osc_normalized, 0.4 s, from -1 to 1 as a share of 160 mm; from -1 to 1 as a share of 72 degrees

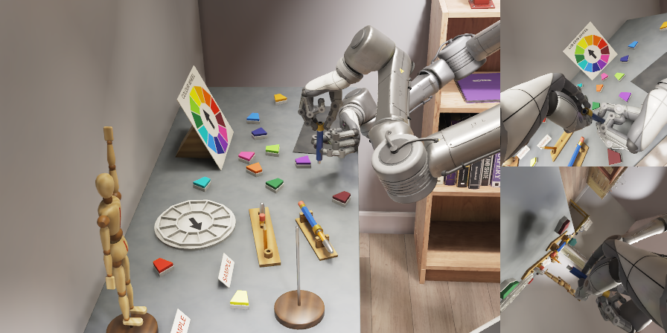R 641 8 118, 73 68 5, -68 73 -3, 1, tips 18 39 122, 19 66 124, 7 48 72, -11 45 63. L 635 8 185, 3 6 -100, -99 10 -3, 11, tips 16 -36 134, 26 -65 135, 6 -62 135, -11 -46 60. Base. Camera 400 1544 1025, 22 -82 -52, -97 -23 -5

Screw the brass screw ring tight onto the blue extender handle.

[0.000, -0.003, 0.000, 0.000, 0.000, 0.000, 1.00, 0.000, 0.000, 0.000, 0.000, 0.000, 0.000, 0.000, 0.000, 0.000, 0.000, 0.000, 0.000, 0.005, -0.001, -0.006, 0.009, 0.013, -0.222, 1.00, 0.000, 0.000, 0.000, 0.000, 0.000, 0.000, 0.000, 0.000, 0.000, 0.000, 0.000, 0.000, 0.000, 0.000, 0.000]
